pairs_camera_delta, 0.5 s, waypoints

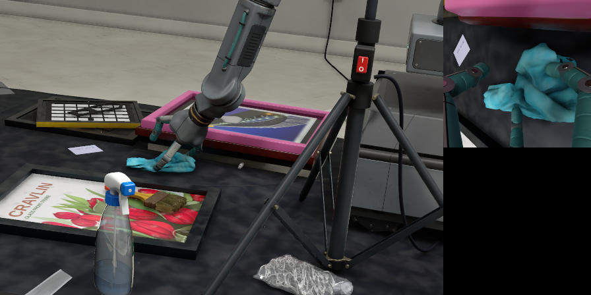R -136 14 1790, -56 56 61, 55 80 -24, 85, tips 0 -49 146, 44 25 147, -45 25 147. Camera 626, 8 -94 -32

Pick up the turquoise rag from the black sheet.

position x=+2 y=+2 z=-2 grip=-17 thumb thumb_x=+0 thumb_y=+9 thumb_z=+0 index index_x=-8 index_y=-4 index_z=+0 middle middle_x=+9 middle_y=-4 middle_z=+0
